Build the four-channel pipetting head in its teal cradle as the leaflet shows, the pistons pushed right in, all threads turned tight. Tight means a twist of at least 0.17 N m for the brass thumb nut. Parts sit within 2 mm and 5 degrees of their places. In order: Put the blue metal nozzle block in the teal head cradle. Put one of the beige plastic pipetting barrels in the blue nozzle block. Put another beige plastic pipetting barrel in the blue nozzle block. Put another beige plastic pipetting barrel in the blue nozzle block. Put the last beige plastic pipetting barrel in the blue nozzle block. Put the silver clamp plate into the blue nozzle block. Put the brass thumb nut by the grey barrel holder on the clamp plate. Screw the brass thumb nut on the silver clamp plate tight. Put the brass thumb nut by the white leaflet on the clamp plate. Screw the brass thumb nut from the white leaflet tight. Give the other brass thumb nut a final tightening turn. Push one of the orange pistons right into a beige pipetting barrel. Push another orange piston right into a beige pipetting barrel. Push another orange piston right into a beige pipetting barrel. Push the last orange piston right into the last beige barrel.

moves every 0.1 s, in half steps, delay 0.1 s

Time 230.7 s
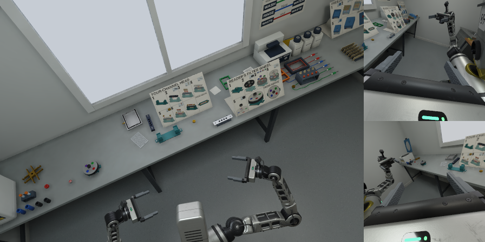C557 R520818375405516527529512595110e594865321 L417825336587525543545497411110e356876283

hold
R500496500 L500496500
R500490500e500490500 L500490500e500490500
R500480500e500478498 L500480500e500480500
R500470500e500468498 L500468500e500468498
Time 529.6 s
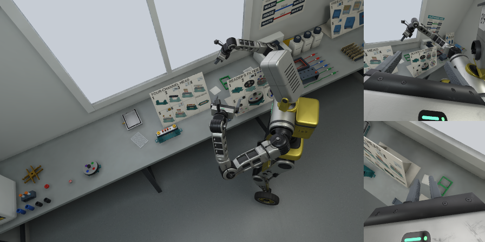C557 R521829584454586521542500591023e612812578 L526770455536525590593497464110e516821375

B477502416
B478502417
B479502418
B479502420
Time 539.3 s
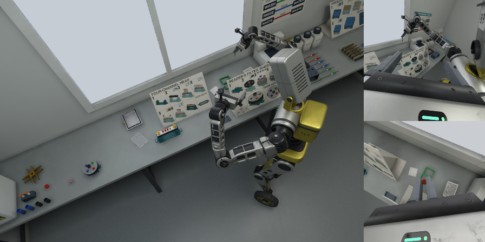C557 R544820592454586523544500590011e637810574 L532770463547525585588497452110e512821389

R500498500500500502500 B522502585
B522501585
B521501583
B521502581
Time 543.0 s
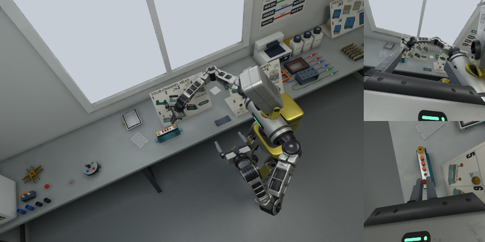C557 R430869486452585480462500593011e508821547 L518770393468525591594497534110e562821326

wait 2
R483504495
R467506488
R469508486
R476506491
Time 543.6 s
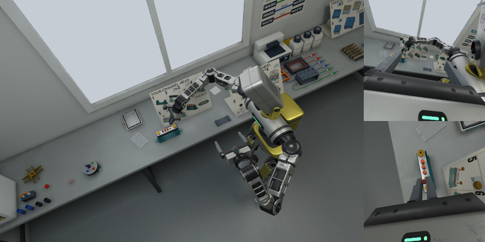C557 R425870484452585480462500593011e506823545 L518770393468525591594497534110e562821326

R487510497
R496514499
R500518500
R500518500
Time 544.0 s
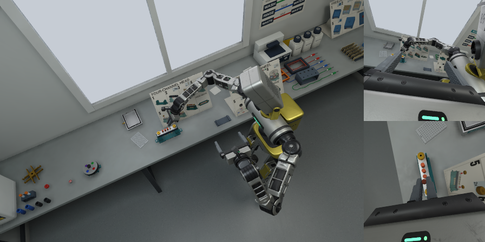C557 R423872483452585480462500593011e504825542 L518770393468525591594497534110e562821326

R500512500
hold
hold
hold
R500522500
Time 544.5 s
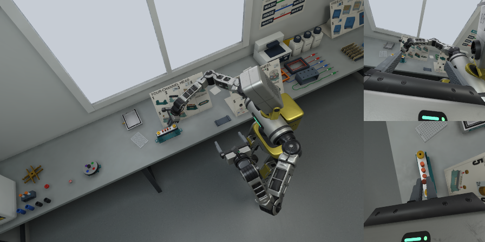C557 R423875483452585480462500593011e504826542 L518770393468525591594497534110e562821326

R500544500
R500550500
R500538500
R502522500
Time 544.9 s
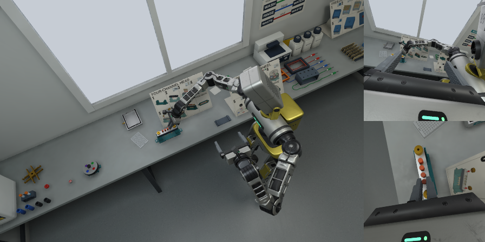C557 R423883483452585480462500593011e504828541 L518770393468525591594497534110e562821326

hold
R500502500
hold
R500502500502498498512
hold
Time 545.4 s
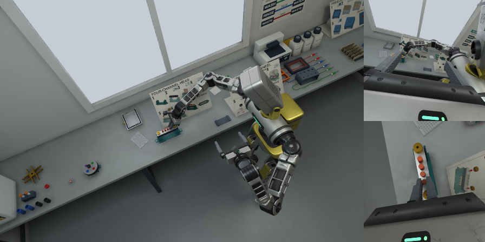C557 R423884483452585480462500593011e504829541 L518770393468525591594497534110e562821326

R500500500500500500500
hold
hold
hold
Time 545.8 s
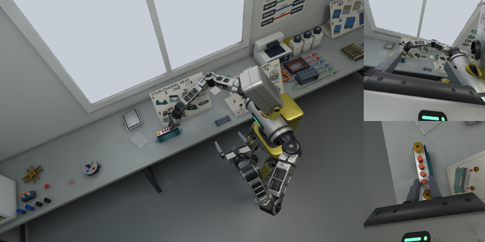C557 R423885483452586480462500592023e504829541 L518770393468525591594497534110e562821326

R500470500
R506438501500500500537
R525422501e509462525
R546424503
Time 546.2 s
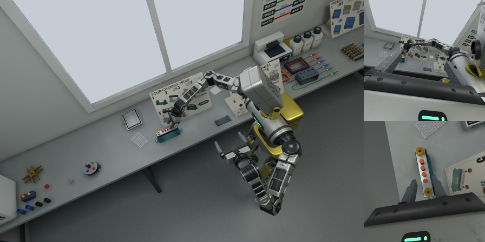C557 R424876483452586480462500592054e504827542 L518770393468525591594497534110e562821326

R560430504
R564442503
R554462503
R537480503
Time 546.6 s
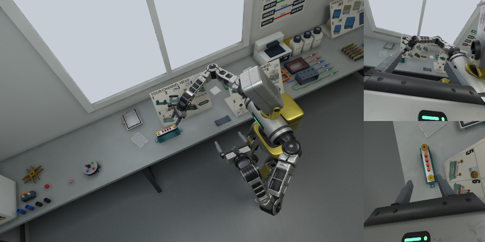C557 R437862484452585480462500592060e509819549 L518770393468525591594497534110e562821326

R521494502
hold
hold
hold
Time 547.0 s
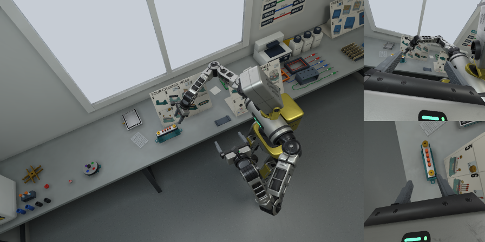C557 R441861484452586480462500592060e512816552 L518770393468525591594497534110e562821326

hold
hold
hold
hold
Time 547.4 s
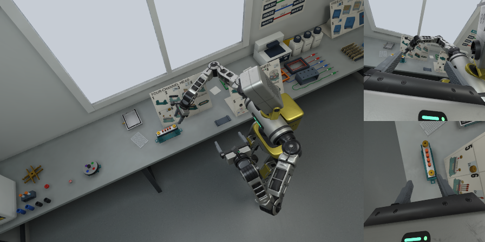C557 R441861484452586480462500592060e512816552 L518770393468525591594497534110e562821326

hold
hold
hold
hold
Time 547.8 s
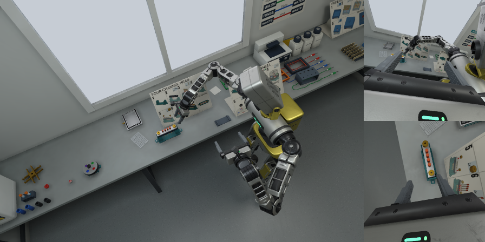C557 R441861484452586480462500592060e512816552 L518770393468525591594497534110e562821326

done
